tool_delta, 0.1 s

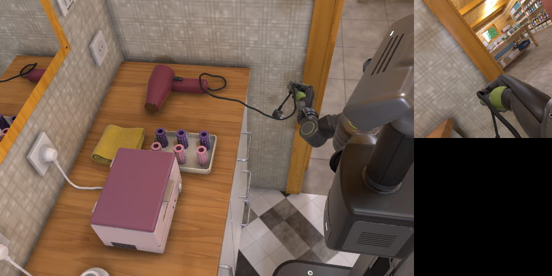R 202 923 935, -66 13 74, 75 0 66, 0, tips 14 55 109, 24 62 112, 7 58 117, -11 58 111, -28 60 99. Camera 1794, -6 78 62, 100 8 0

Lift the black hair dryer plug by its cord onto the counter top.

R523500497500500500500t513538467i499489496m498478489r500500500l500500500
